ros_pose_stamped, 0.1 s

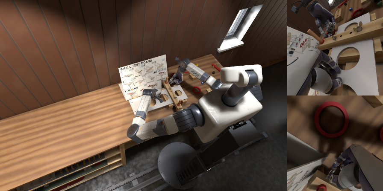R 576 -77 79, -5 77 -64, -7 -64 -76, 6, tips 14 31 124, 16 60 125, 6 44 74, -10 40 66, -21 39 60. L 480 111 80, 5 -10 -99, -49 86 -11, 13, tips 16 -33 123, 21 -61 126, 4 -61 125, -13 -62 122, -27 -64 109. Base. Camera -200 616 1362, 48 -27 -84, -40 -91 6
right_pose: {position: {x: 0.5756, y: -0.0770, z: 0.0795}, orientation: {x: -0.905, y: 0.020, z: 0.036, w: 0.423}}
right_gripper: {position: 0.0058}
right_thumb: {thumb_x: 0.0137, thumb_y: 0.0312, thumb_z: 0.1244}
right_index: {index_x: 0.0156, index_y: 0.0603, index_z: 0.1254}
right_middle: {middle_x: 0.0063, middle_y: 0.0436, middle_z: 0.0741}
right_ring: {ring_x: -0.0100, ring_y: 0.0400, ring_z: 0.0658}
right_little: {little_x: -0.0211, little_y: 0.0387, little_z: 0.0596}
left_pose: {position: {x: 0.4801, y: 0.1113, z: 0.0796}, orientation: {x: -0.257, y: 0.965, z: -0.053, w: 0.013}}
left_gripper: {position: 0.0131}
left_thumb: {thumb_x: 0.0156, thumb_y: -0.0328, thumb_z: 0.1235}
left_index: {index_x: 0.0211, index_y: -0.0609, index_z: 0.1259}
left_middle: {middle_x: 0.0044, middle_y: -0.0610, middle_z: 0.1251}
left_ring: {ring_x: -0.0127, ring_y: -0.0618, ring_z: 0.1219}
left_little: {little_x: -0.0272, little_y: -0.0638, little_z: 0.1094}
base: {forward: 0.0000, left: 0.0000, turn_left: 0.000}

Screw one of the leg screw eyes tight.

right_pose: {position: {x: 0.5782, y: -0.0769, z: 0.0788}, orientation: {x: -0.877, y: 0.228, z: 0.138, w: 0.399}}
right_gripper: {position: 0.0021}
right_thumb: {thumb_x: 0.0162, thumb_y: 0.0343, thumb_z: 0.1239}
right_index: {index_x: 0.0156, index_y: 0.0600, index_z: 0.1256}
right_middle: {middle_x: 0.0063, middle_y: 0.0435, middle_z: 0.0742}
right_ring: {ring_x: -0.0101, ring_y: 0.0401, ring_z: 0.0652}
right_little: {little_x: -0.0208, little_y: 0.0388, little_z: 0.0596}
left_pose: {position: {x: 0.4786, y: 0.1138, z: 0.0618}, orientation: {x: -0.255, y: 0.966, z: -0.052, w: 0.010}}
left_gripper: {position: 0.0266}
left_thumb: {thumb_x: 0.0125, thumb_y: -0.0195, thumb_z: 0.1259}
left_index: {index_x: 0.0211, index_y: -0.0611, index_z: 0.1253}
left_middle: {middle_x: 0.0044, middle_y: -0.0608, middle_z: 0.1244}
left_little: {little_x: -0.0270, little_y: -0.0638, little_z: 0.1094}
base: {forward: 0.0000, left: -0.0001, turn_left: 0.000}
